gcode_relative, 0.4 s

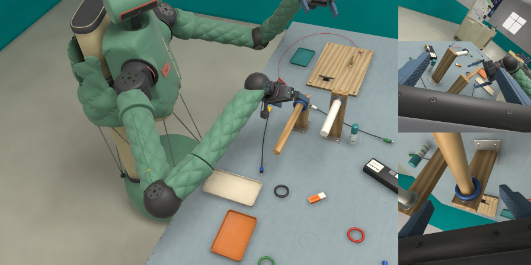R 695 -246 181, 58 37 -73, -82 30 -50, 110. L 790 64 364, 22 -97 -7, -91 -24 33, 110. Camera 682 -1399 1315, -20 64 -74, 98 16 -13

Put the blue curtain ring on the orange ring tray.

T1 G91 G1 X-0.4 Y0.3 Z-9.3 A-1.2 B0.1 C0.6 S110.0
T2 G91 G1 X0.0 Y0.1 Z0.0
